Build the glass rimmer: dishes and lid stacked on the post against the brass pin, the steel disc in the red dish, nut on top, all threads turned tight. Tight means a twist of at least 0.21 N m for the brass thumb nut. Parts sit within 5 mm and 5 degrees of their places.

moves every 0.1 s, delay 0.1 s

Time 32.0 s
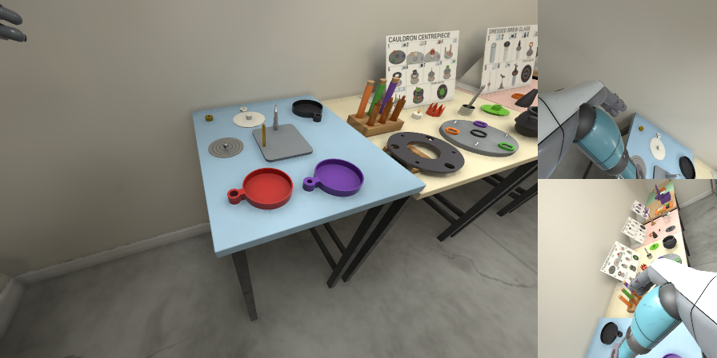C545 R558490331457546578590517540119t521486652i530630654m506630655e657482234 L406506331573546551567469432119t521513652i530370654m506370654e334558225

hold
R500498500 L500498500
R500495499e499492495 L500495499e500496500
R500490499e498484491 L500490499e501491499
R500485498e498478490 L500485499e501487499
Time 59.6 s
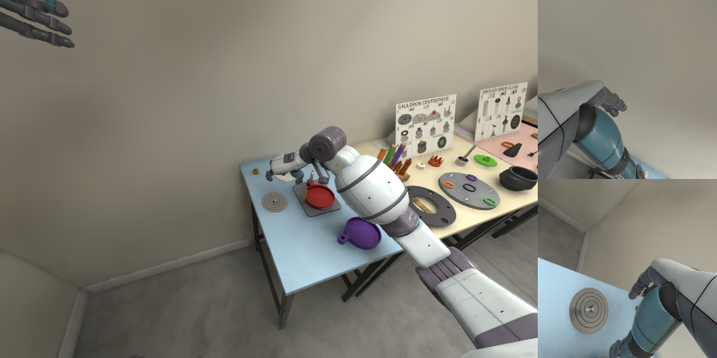C545 R508638379500592539400499504054t522506653i522606654m509554593e608629286 L403513357573546551567469433119t521514652i530370654m506370654e338567248

R489530496503488501500t500511500i500490500
R494522498501495501500t500511500i500489500
R497511500t500510500i500495500
R499504500500500500500t500508500i500496500
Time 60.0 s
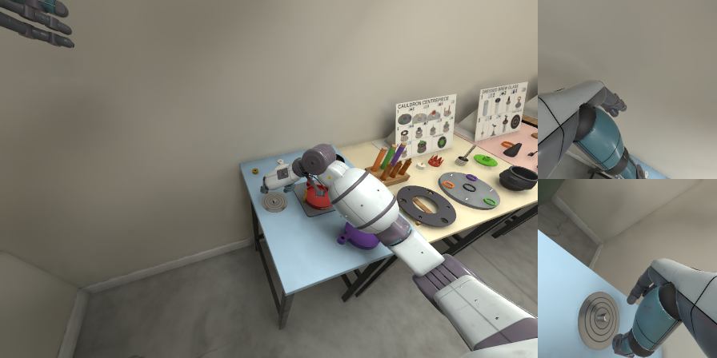C545 R504648378494590542401498489036t522518653i522595654m509554593e607631284 L403513357573546551567469433119t521514652i530370654m506370654e338567248

Rt500504499i501494499m500500499
R501500499t500498500i500499500m500500501
R501501499t500500501i500498500m500500501
R500507500t500504501i500498501
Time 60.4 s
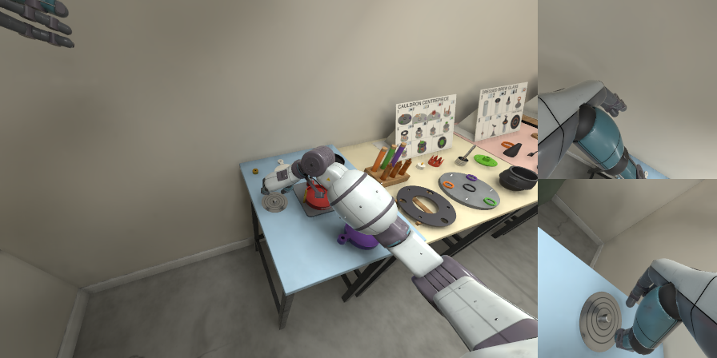C545 R504649378494590542401498489027t522524653i522589654m509554592e607632284 L403513357573546551567469432119t521514652i530370654m506370654e338567248

R499513500t500509500
R499517499t500506499i501496500
R500518499501499500500t500505500i501494500e503502494
R501517499t500501500i500497500
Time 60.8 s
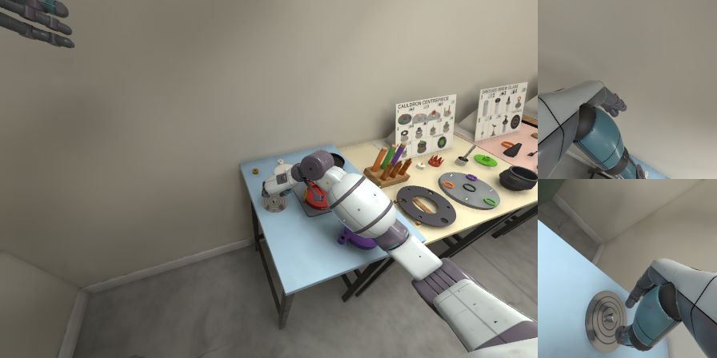C545 R503654378493591542401498489020t522530653i522587655m509554593e607633282 L403513357573546551567469433119t521514652i530370654m506370654e338567248

R501513500t500510498i501490498m500500497
R500508500t500501500i500498500m499500500
Rt500504499i500496499m499500500
Rt501511497i502489497m500500498
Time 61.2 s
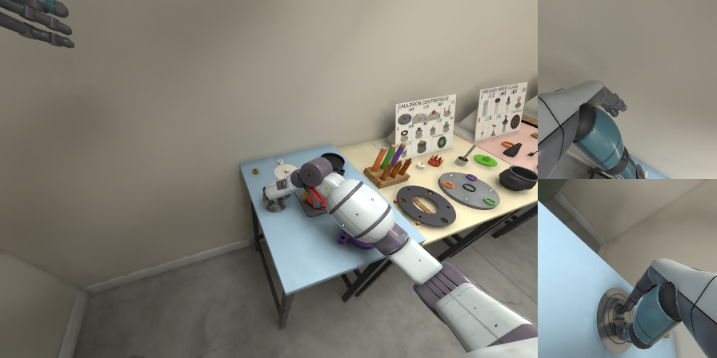C545 R503660378493590543401498488009t522537652i523579654m509554591e607634280 L403513357573546551567469433119t521514652i530370654m506370654e338567248

Rt501506499i501493499m501500496
Rt499496502i499506502m500500501
Rt499497501i499504501
R500501500t501507499i501494499m500500499
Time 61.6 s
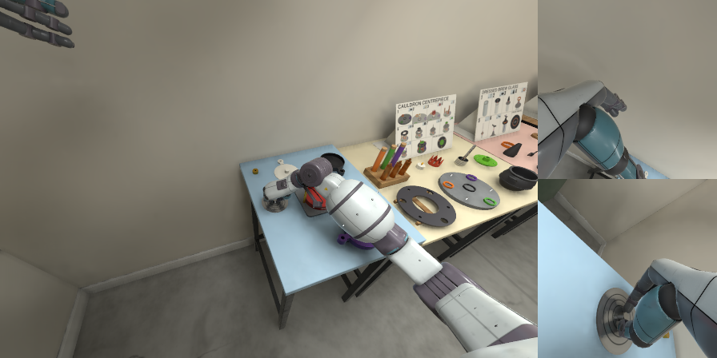C545 R503660378493590543401498488005t522540652i524576654m509554590e607634280 L403513357573546551567469432119t521514652i530370654m506370654e338567248

Rt501514496i502486496m500500496
Rt501510497i502489497
Rt501507498i501494498m500500496
Rt500505499i500496499m500500496
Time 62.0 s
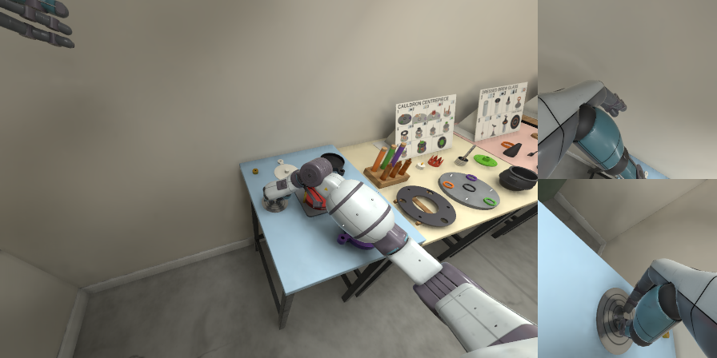C545 R503660378493590543401498488002t522542652i524573653m508554588e607634280 L403513357573546551567469433119t521514652i530370654m506370654e338567248

Rt501507498i501495498m500500496
Rt501509498i501493498m500500496
R500501501t501510497i501491497m500500496
Rt501508498i501492498m500500496
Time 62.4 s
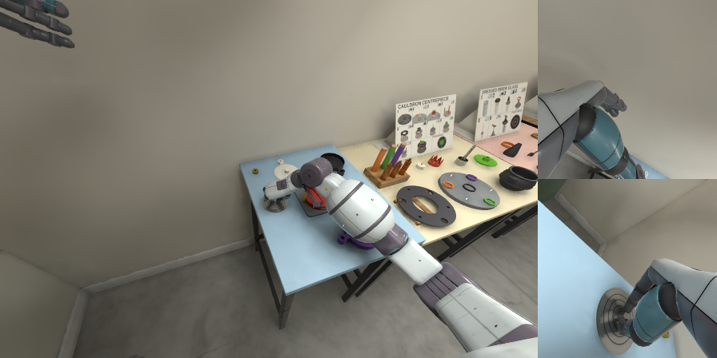C545 R503660378493590543401498488002t522542652i524574653m509554582e607634280 L403513357573546551567469433119t521514652i530370654m506370654e338567248

Rt501510497i501491497m500501497
R500500500t501512497i502489497
R500493500t501512496i502488496m500501499
R501483501t501511497i502489497
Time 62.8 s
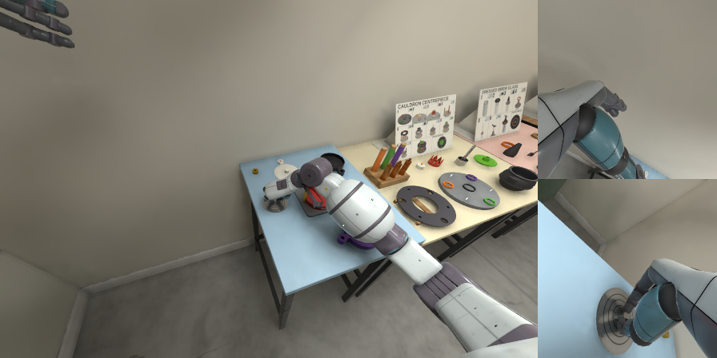C545 R503660378493590543401498488002t522542652i524573654m509555579e607634280 L403513357573546551567469433119t521514652i530370654m506370654e338567248

R505468501t501512496i502488496
R510459500
R517453501t501514496i502486495
R526454502
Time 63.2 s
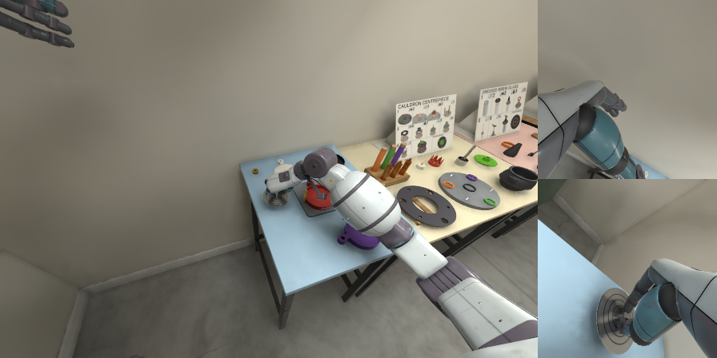C545 R506648378493590543401498488001t522543652i524574654m509556579e609630283 L403513357573546551567469432119t521514652i530370654m506370654e338567248

R538463503
R548478502
R555490502499499500500
R557497503
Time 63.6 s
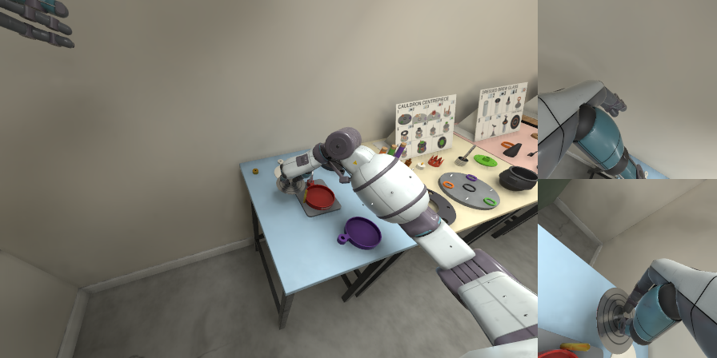C545 R524632379493590543401498488001t522543652i524574654m509556578e624620281 L403513357573546551567469432119t521514652i530370654m506370654e338567248

R552501503500499500500
R545504502
R534504502
R522504502
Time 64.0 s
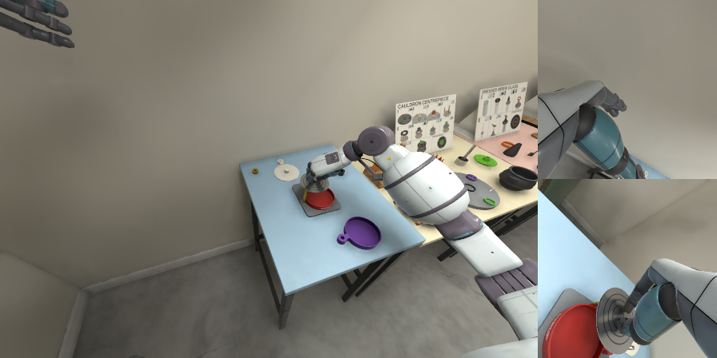C545 R544633380492590543401497487001t522543652i524573654m509556578e632616275 L403513357573546551567469432119t521514652i530370654m506370654e338567248

R511502501
hold
hold
hold
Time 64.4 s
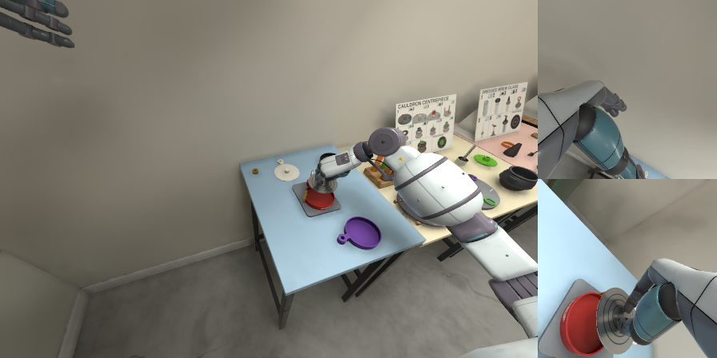C545 R550634380492590543401498487001t522543652i524573654m509556578e635615273 L403513357573546551567469432119t521514652i530370654m506370654e338567248

R500506500
R501514500499500500500
R501522499
R500527499
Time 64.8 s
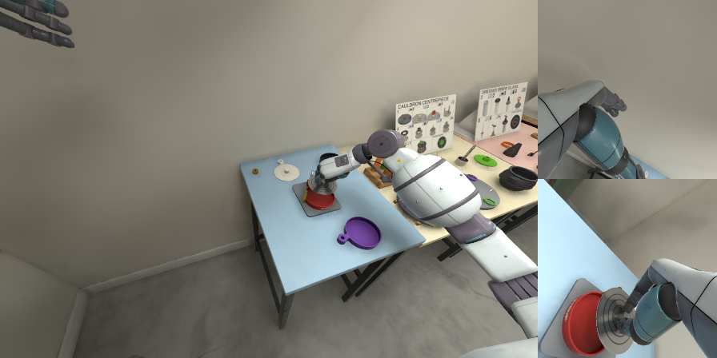C545 R550637380492590542401498487001t522543652i524573654m509556578e635616272 L403513357573546551567469432119t521514652i530370654m506370654e338567248

R499530499
R500528500
R500522500
R500517500
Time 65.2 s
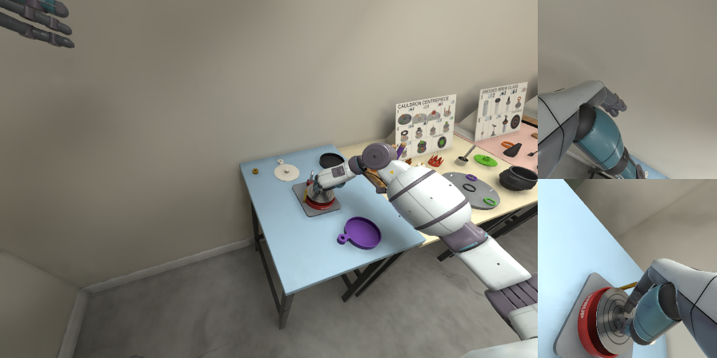C545 R550649380492590542401498487001t522543652i524573654m509556578e634619269 L403513357573546551567469433119t521514652i530370654m506370654e338567248

R500514499
R500512499
R500507500
hold
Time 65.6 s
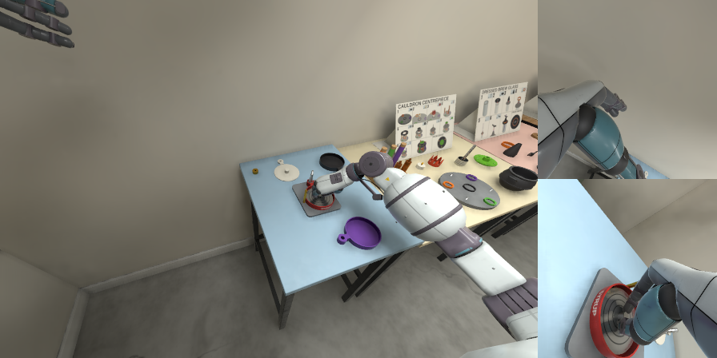C545 R550656380492590542401498487001t522543652i524573654m509556578e633621267 L403513357573546551567469433119t521514652i530370654m506370654e338567248

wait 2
Rt501507498i501493498
R500499500t499500500i500499500
Rt500499500i500501500
hold
Rt500500499i500501500
R500498500t500499500i500501500
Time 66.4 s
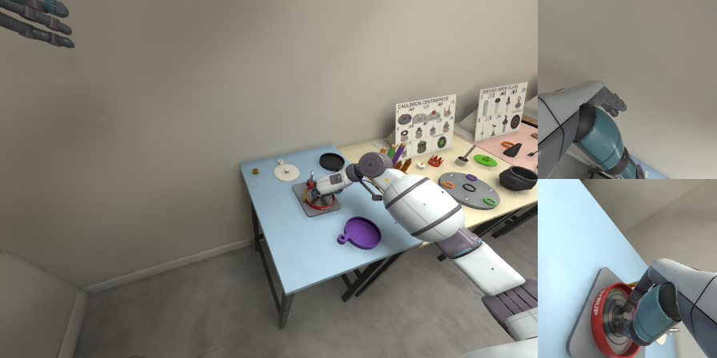C545 R550656380492590542401498487004t522541652i524575654m509556578e633621267 L403513357573546551567469432119t521514652i530370654m506370654e338567248

R500491500t500495500i499505500m500500501
R500482500t500493501i499506500m500500502
R500469500m500499509
R501460501i500503501m500499506
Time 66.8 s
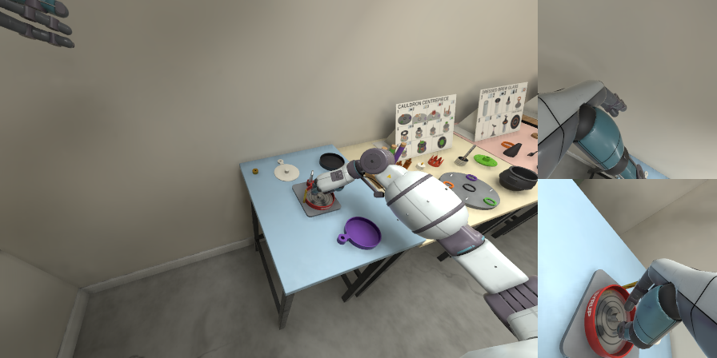C545 R550650380492590542401498487012t522536653i523581654m509555580e633620268 L403513357573546551567469432119t521514652i530370654m506370654e338567248

R505458507t500498500m500499509
R508462512i500501500m500500507e500489516
R510472514
R509483512
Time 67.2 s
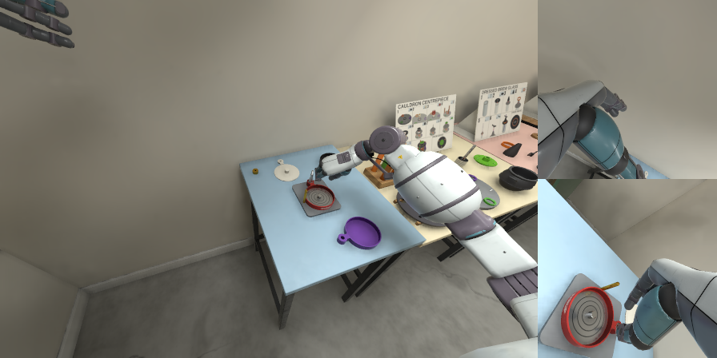C545 R553632384492590542401498487015t521533653i523583655m509554592e635614275 L403513357573546551567469433119t521514652i530370654m506370654e338567248

R506492508m500500501
hold
hold
hold
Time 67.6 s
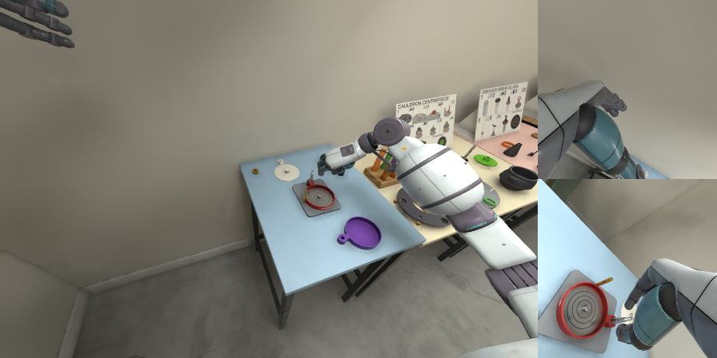C545 R555630386492590542401498487015t521533653i523583655m509554593e635612277 L403513357573546551567469433119t521514652i530370654m506370654e338567248

hold
Rt500495501i500507502m499500505
Rt500481503i501518503m499503524
Rt500470502i504531501m498528550
Rt500462498i508536498m500567553
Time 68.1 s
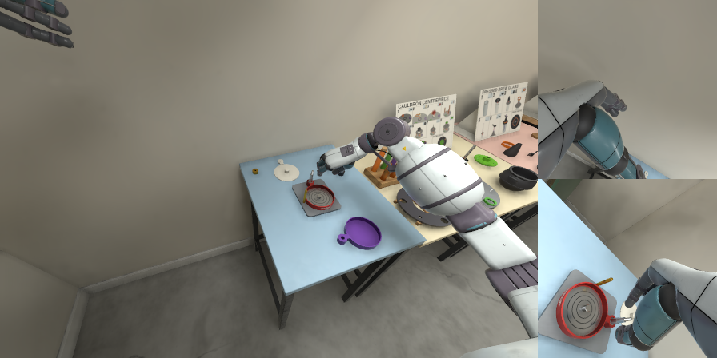C545 R555630386492590542401498487026t521526654i523592657m508553602e635613277 L403513357573546551567469432119t521514652i530370654m506370654e338567248

Rt500471496i507526496m502563532
Ri506514498m503543509
Rm501519500
hold
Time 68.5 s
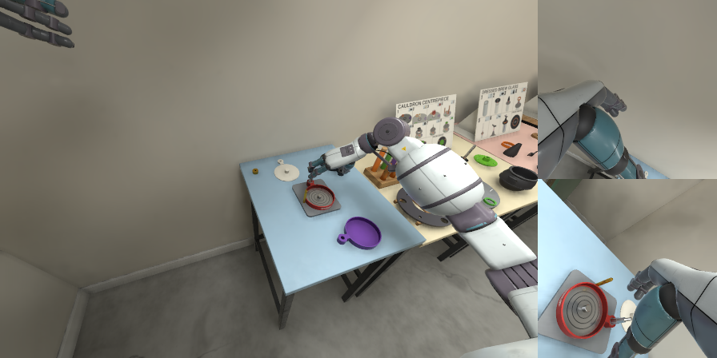C545 R555630386492590542401498487117t521488652i532629654m509621655e635612277 L403513357573546551567469432119t521514652i530370654m506370654e338567248

R499499500500500501500t500501500i501499500m500498499
R497498500498500505500t500505501i501497500m500492499
R495496500495499510500t500508501i500495500m500490500
R492492501493498517500t500510501i500495499m500490500
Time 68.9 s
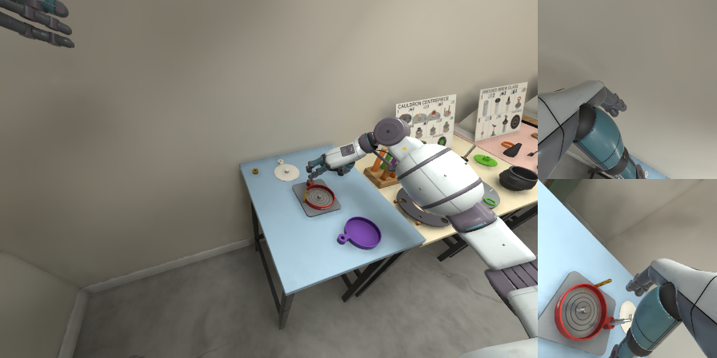C545 R554629386488591540401492487112t521490653i533621656m509623654e634614277 L403513357573546551567469432119t521514652i530370654m506370654e338567248

R490486503492497524500t500510500i500497498m500490500
R493478506492498529500t500510500i500497498m500489500e479521502
R496472509493500533500t500510500i500496499m500489500e474524501
R502467512495502534500t500510500i500493499m500489500e473524501
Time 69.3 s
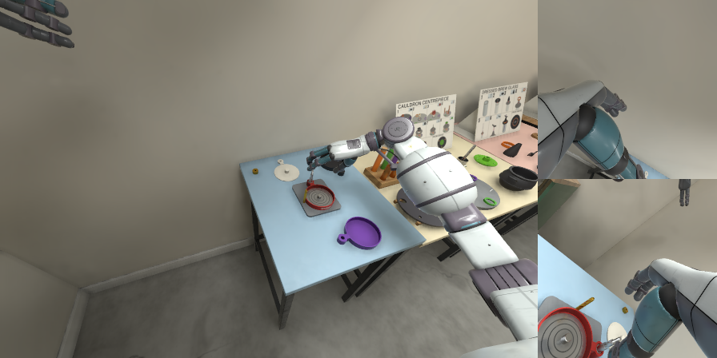C545 R549623387458586530409461486092t521502653i533616655m509611654e628619278 L403513357573546551567469433119t521514652i530370654m506370654e338567248

R509464516496503534500t500511500i501491500m500489500e472523503
R517462519497506534500t500511500i501490500m500489500e471522504
R525461523497508534500t500511500i500489500m500489500e470520503
R533462525498510533500t500510500i500489500m500495500e470517504
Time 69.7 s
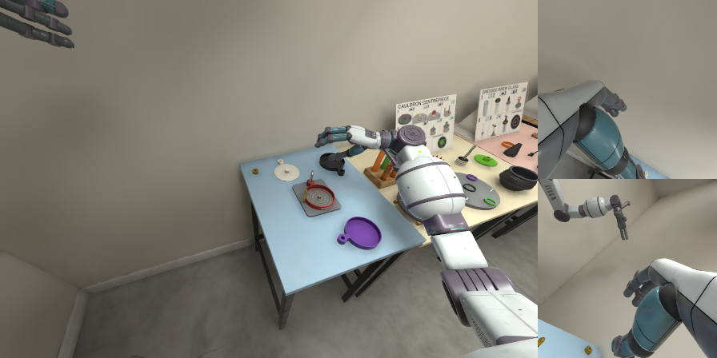C545 R551606393422557528440420494066t521515653i534606655m509597654e616629278 L403513357573546551567469433119t521514652i530370654m506370654e338567248

R539465526497512532500t500508500i500489500m500496500e470516504
R545467528496514531500t500502500i500495500e472514505
R549470530494515530500t500502500i500495500e474511506
R552476531493515528500t500501500i500499500e476509506
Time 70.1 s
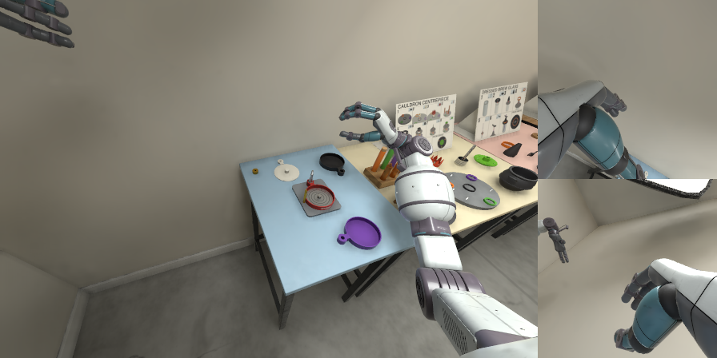C545 R568588405410517540483402505046t521525653i534593655m509590654e604635281 L403513357573546551567469433119t521514652i530370654m506370654e338567248

R553480531492516527500t500507499i500496499m500496499e478507506
R553485533490516527500t500502500i500498500m501500500e479505506
R553487534488516527500t500504500i500497500m500498500e481503508
R553492536486516526500t500498501i500500501m500502501e483502508
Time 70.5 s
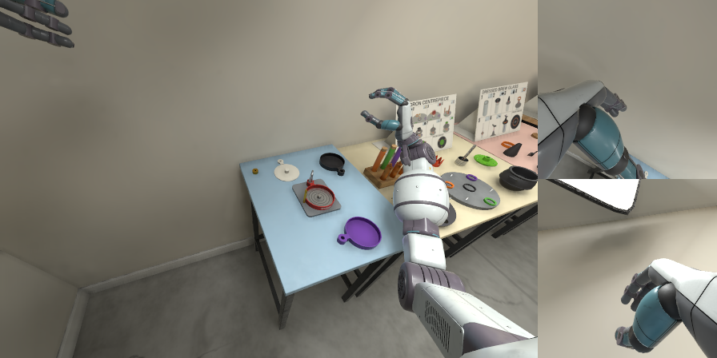C545 R591578420419488558526405517039t521529653i534589654m509587654e596637284 L403513357573546551567469432119t521514652i530370654m506370654e338567248

R552498537484516526500t500498500e484501509
R549502539483517526500i500501500
R545507539482517526500
R539513539480516525500
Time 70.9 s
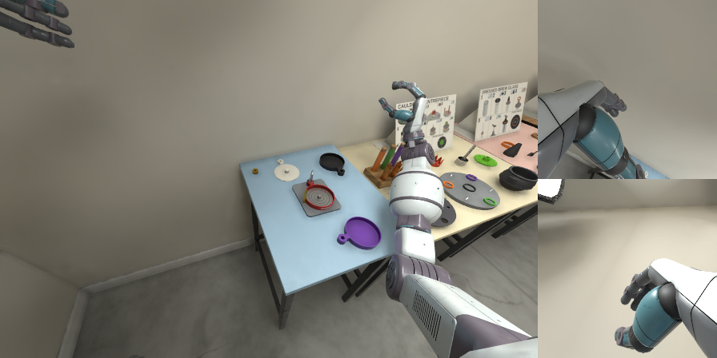C545 R614576437441477577564428528042t521527653i534589655m509589655e591636289 L403513357573546551567469433119t521514652i530370654m506370654e338567248

R533516538479517525500
R525522535479517524500
R516527532478517522500
R507532528476517521500
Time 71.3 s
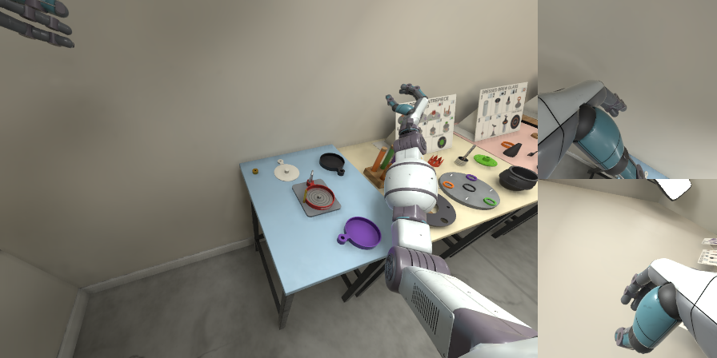C545 R630584454466485593590466527042t521527653i534589655m509589655e591633293 L403513357573546551567469432119t521514652i530370654m506370654e338567248

R498537523474517520500e495486518
R487542517473517517500e481487523
R478544511471516515500
R469546503469514513500
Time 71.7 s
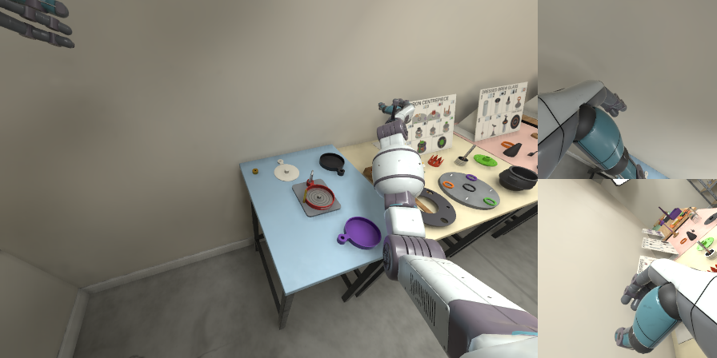C545 R630601464490514598599501510042t521527653i534589655m509589655e588627301 L403513357573546551567469433119t521514652i530370654m506370654e338567249

R463547495468513511500
R459546487468512508500
R457541480468511506500
R457538473467510504500e477485517
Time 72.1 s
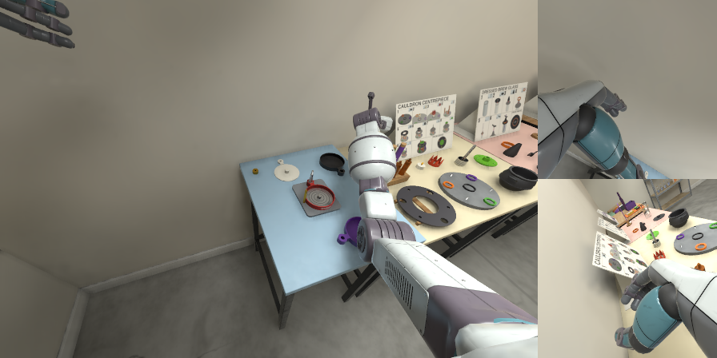C545 R614626460502559580597517484042t521527653i534589655m509589655e569622312 L403513357573546551567469433119t521514652i530370654m506370654e338567248

R458534468467509502500e489484515
R463529465469507501500e488486513
R468522466472506501500
R475515472478504500500
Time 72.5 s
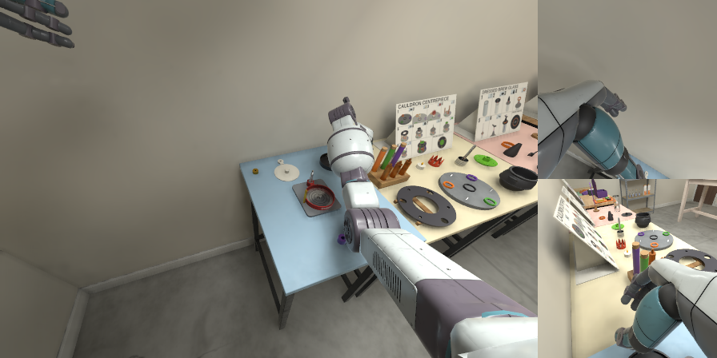C545 R598640447508586551594510468042t521527653i534589655m509589655e564618315 L403513357573546551567469433119t521514652i530370654m506370654e338567248

R483509480484503500500
R493504490
R499500497
R501500499498500500500
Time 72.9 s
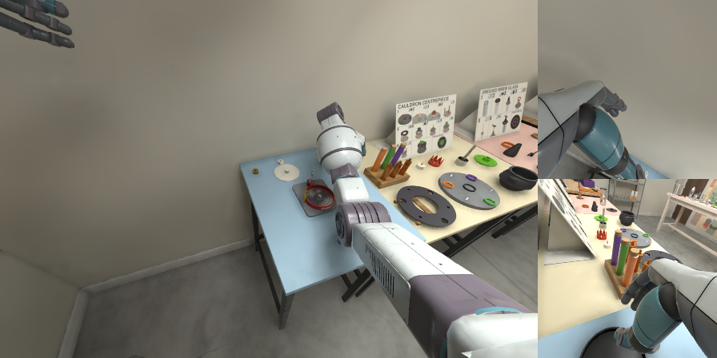C545 R591645437510595530593502463042t521527653i534589655m509589655e560616318 L403513357573546551567469433119t521514652i530370654m506370654e338567248

hold
hold
R499507499t500502500i500498500m500498500
R499514498t500505500i500495500m500494500
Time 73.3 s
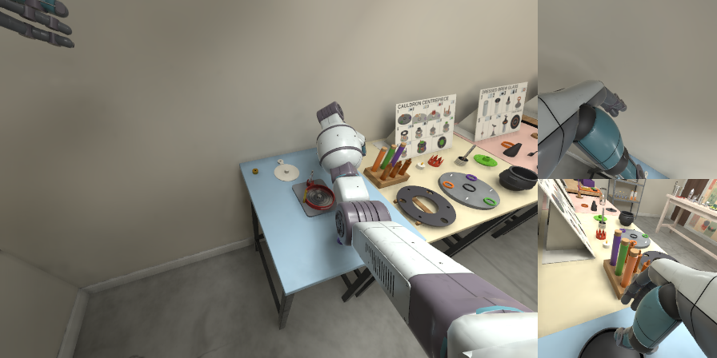C545 R591645437510595528593502463042t521527653i534589655m509589655e560615318 L403513357573546551567469433119t521514652i530370654m506370654e338567248

R499520498500499500500t500508500i500491500
R499521498t500509500i500495500m500494500
R499520498500499500500t500503500i500495500m500494500
R500518499t500503500i500496500
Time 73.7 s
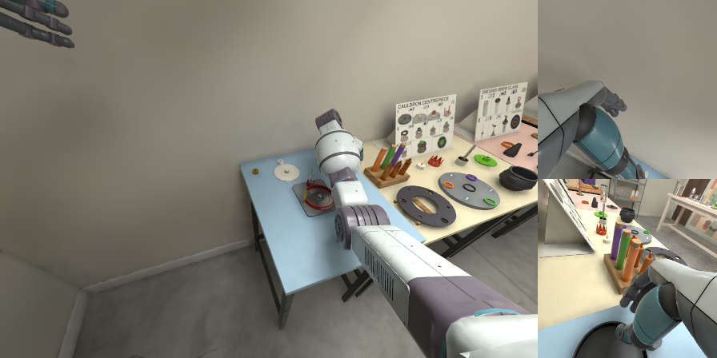C545 R590653436509596528593502463026t522535653i534582655m509582655e559618316 L403513357573546551567469433119t521514652i530370654m506370654e338567248

R500515499t500501500i500498500m500499499
R500513500t500507498i499496499m500497498
R500508500t500501500i500499500m500499500
Rt500502500i500498500m500498500
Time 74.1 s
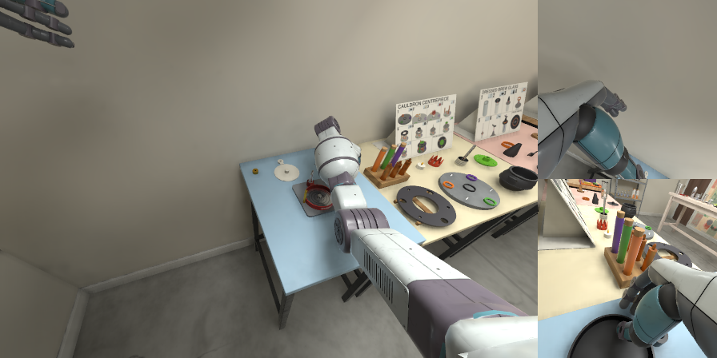C545 R590659435509595528593502464020t522538653i534578654m509579654e559619315 L403513357573546551567469433119t521514652i530370654m506370654e338567248

Rt501507498i500496499m500496499
Rt500499500i500501500m500501500
Rt499498501i500499500m500500501
Rt499499502i500497501m500497501
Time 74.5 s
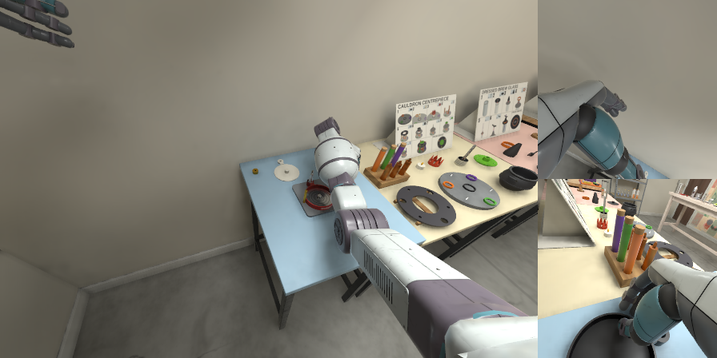C545 R590660435509595528593502464012t522543652i534575654m509576653e559619315 L403513357573546551567469432119t521514652i530370654m506370654e338567248

R500501500
Rt500505500i500495500m500495500
Rt500506500i500494500m500495500
Rt500506500i500494500m500495500
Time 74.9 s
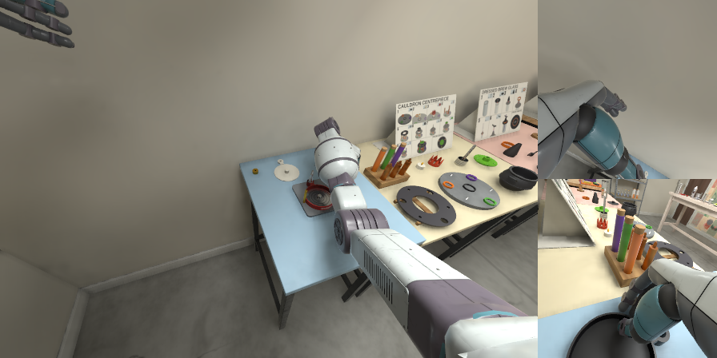C545 R590660435509595528593502464010t521542653i534572655m509572654e559619315 L403513357573546551567469432119t521514652i530370654m506370654e338567248

Rt500505500i500494500m500495500
Rt500505500m500495500
Rt500506498i499496499m500498499
Rt501516494i498492496m499494496
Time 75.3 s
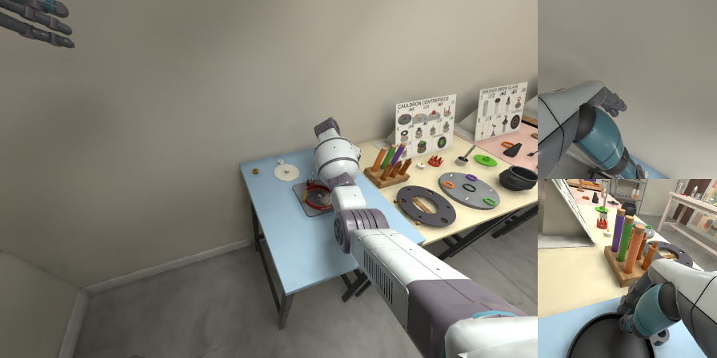C545 R590660435509595528593502464000t522547654i534566655m509566655e559619315 L403513357573546551567469432119t521514652i530370654m506370654e338567248

Rt503525489i497488494m499490494
Rt502520492i498490495m499492495
Ri497489496
hold
R500498500m499491496
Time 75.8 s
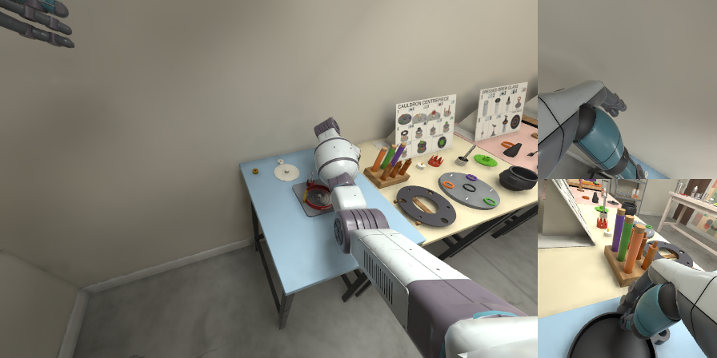C545 R590660435509596528593502464000t522549653i534566655m509566654e559619315 L403513357573546551567469433119t521514652i530370654m506370654e338567248

R500490500
R500481500500498500500
R500471499500493500500
R499465499500486500500t503521492i498489495
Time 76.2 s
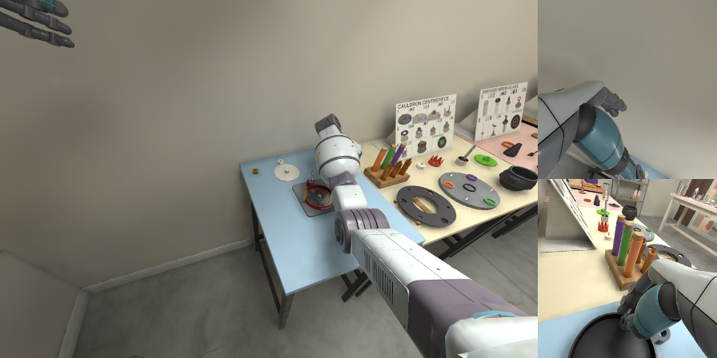C545 R590653435508595529595502468000t521549653i533565655m508566654e560620314 L403513357573546551567469432119t521514652i530370654m506370654e338567248

R500465502500479500500t503524491i497487495m499490495e519511489
R500470504500474500500t503527489i497486494m499488494e524510488
R498476504500472500500t504528488
R496479503500471500500
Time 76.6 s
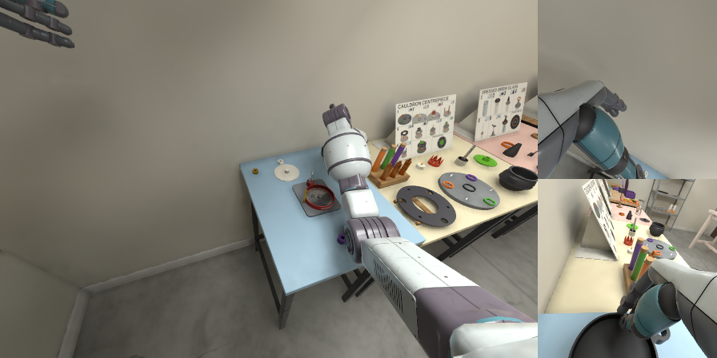C545 R590640437499595530600501499000t521549653i534565655m508566654e566624311 L403513357573546551567469432119t521514652i530370654m506370654e338567248

R493483501500471501500
R491486499500472501500
R489489498500472501500
R487492497500471501500
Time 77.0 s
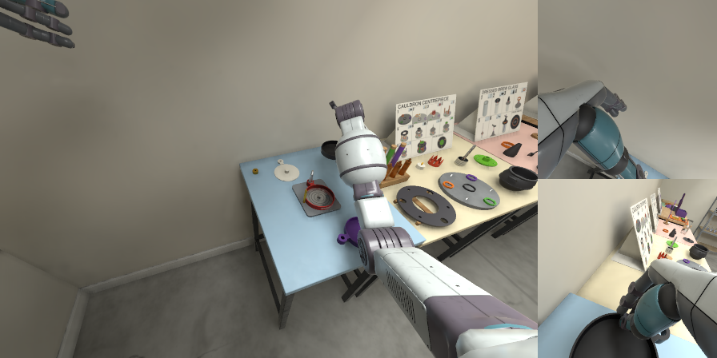C545 R585633436486596525589501545000t521549653i534564655m508566654e577628304 L403513357573546551567469432119t521514652i530370654m506370654e338567248

R486494496501471501500e523506487
R485497495501471501500
R483499493500471501500
R482499493500471502500
